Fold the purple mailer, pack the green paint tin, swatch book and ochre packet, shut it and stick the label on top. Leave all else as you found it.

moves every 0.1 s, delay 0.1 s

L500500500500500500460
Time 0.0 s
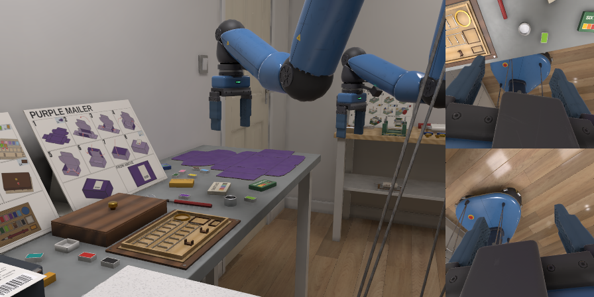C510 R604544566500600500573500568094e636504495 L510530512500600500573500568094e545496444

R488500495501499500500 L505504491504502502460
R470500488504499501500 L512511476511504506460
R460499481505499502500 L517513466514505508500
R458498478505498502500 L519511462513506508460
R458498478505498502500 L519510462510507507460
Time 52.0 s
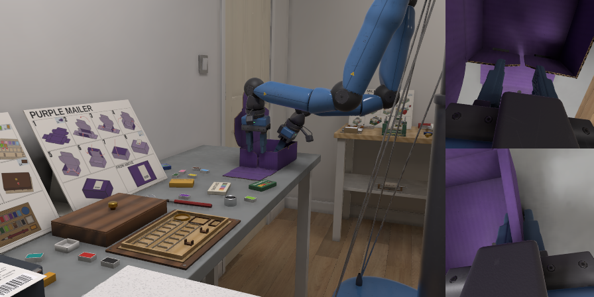C510 R559580671458588523545498589014e663519651 L535567618506599514588501453042e599513568

hold
R500503500502500501500
L500499498500497499460
L500488494500487497500
L498481490501476495500
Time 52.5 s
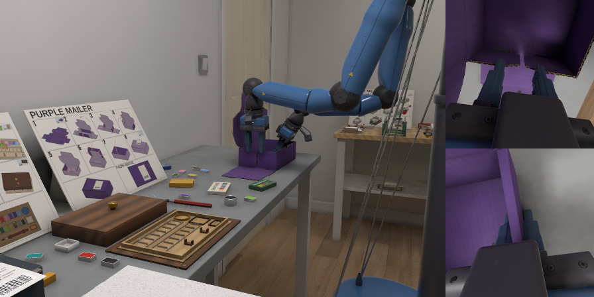C510 R559581671457587523544498590014e663518651 L535566617507599515590500457042e599513568

R500504501 L497485485502467492500
L497493482503461491500
L496496482503458491500
L496496482503458490500
L495496482503459490500
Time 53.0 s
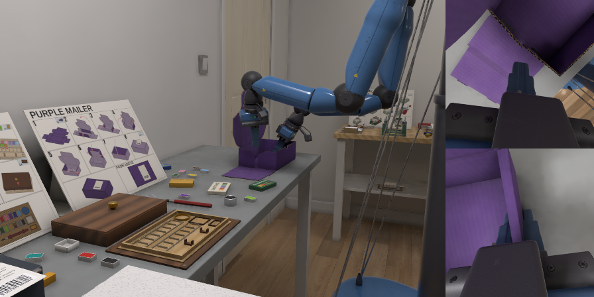C510 R559581671457587523544498590014e663518652 L533559609508596525596486525000e601515562

R500504501501500501500 L493498479503462489500
R500504501499500502500 L485503472506472484500
R500504501496500504500 L478507466510482480500
R501504502494500505500 L475508464511485480500
R501503502494500505500 L476509465511486481500
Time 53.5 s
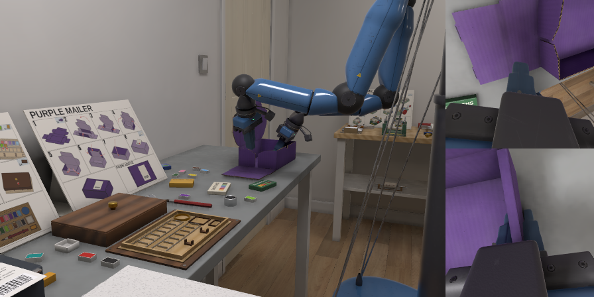C510 R559581671455587518544504590014e664518652 L526560593518589543560456566000e592512556

R501503502494500505500 L479513468510487482500
R500503502495500504500 L482518473508489485500
R500503502498500503500 L490532486504494491500
R500503501 L499542500501498497500
L507529513
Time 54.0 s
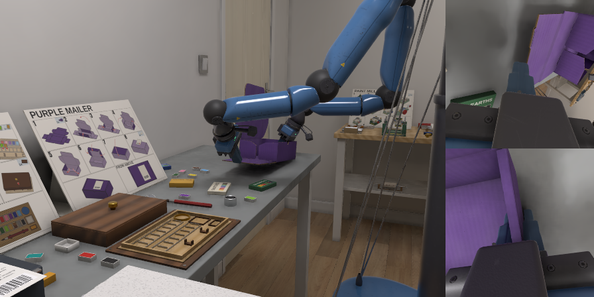C510 R559581672451586510544514589014e666518652 L517572580530574560533433566000e573502549

L511507521
L510489518500499502500
L506477512501497503500
R500504500504500500500 L506473512500496505500
R500504500508500498500 L508474516499496506530
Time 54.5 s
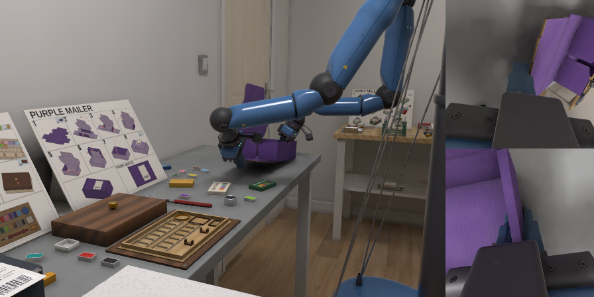C510 R559581672451587511544514589014e665518652 L521570588525575561533434567000e585509553

R500504500508499497500 L510477519499495507500
R500504500508499498500 L510481520499495508540
R500504500507500498500 L511486522499495508540
R500504500506500499500 L512490525500495508540
L514493529501495508535
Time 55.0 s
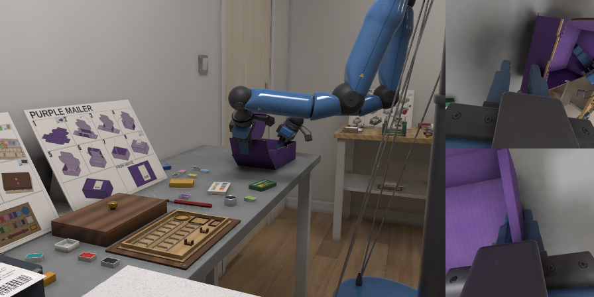C510 R559581671457587523545499589014e663518652 L526559598508579560536441572042e602516555

L515495530502495507500
L510498519
L503500506501499501500
hold
L499500500500500500500
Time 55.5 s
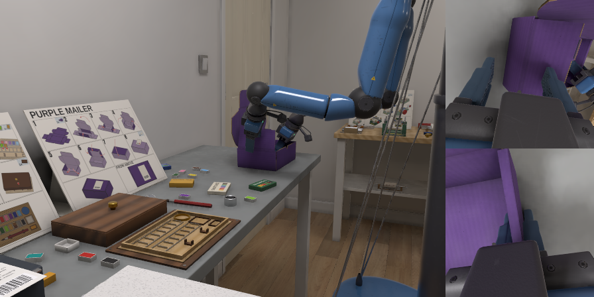C510 R559581671457587523544498590014e663518652 L531557608498579562537443574070e610517556

hold
hold
L494500519502497503500
L489501537504494507500
L496509536504494508500
